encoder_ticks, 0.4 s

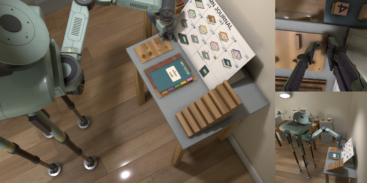R joints -74 105 102 95 76 77 -129, 703 245 806, 0 0 -100, 94 35 0, 27. Torso joints 618. Base. Camera 425 -567 2198, 5 37 -93, 98 -22 -3
1211,3240,3204,3132,2912,2929,582,27,618,0,0,2048

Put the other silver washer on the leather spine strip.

1220,3232,3204,3113,2920,2930,651,27,618,0,0,2048
